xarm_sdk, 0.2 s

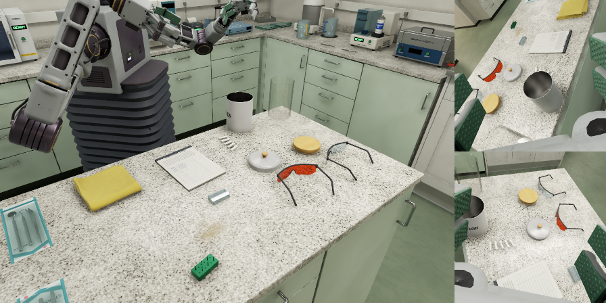R 412 -335 423, 81 27 -52, 26 -96 -9, 112. L 521 115 394, -9 -91 -40, -97 18 -18, 112. Camera 696 -1199 608, -14 83 -54, 99 16 0
right.set_servo_cartesian([411.9, -334.8, 423.3, -170.3, -58.1, 7.1])
right.set_gripper_position(850)
left.set_servo_cartesian([521.2, 115.4, 393.8, -155.1, -63.9, -123.0])
left.set_gripper_position(850)

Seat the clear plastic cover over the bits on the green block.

right.set_servo_cartesian([412.1, -334.8, 422.8, -170.3, -58.1, 7.1])
left.set_servo_cartesian([521.4, 115.4, 393.5, -155.1, -63.9, -123.0])
